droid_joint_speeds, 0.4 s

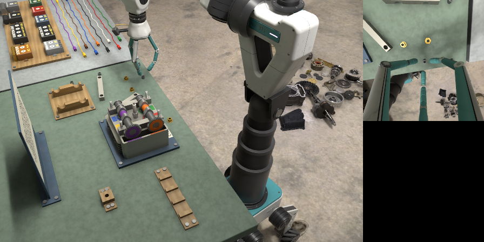R joints 114 110 -104 132 -92 98 -17, 255 -414 47, 0 0 -100, -77 -64 0, 38, tips 0 -26 199, 23 13 199, -21 12 199. Torso joints 326. Camera 760 571 777, -42 -60 -68, -82 57 0

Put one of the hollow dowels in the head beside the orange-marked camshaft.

[-0.06, 0.00, 0.05, -0.01, 0.02, -0.02, -0.03, 0.77, 0.000, 0.000, 0.000, 0.000, 0.000, 0.000, 0.000, 0.000, 0.000, -0.004]
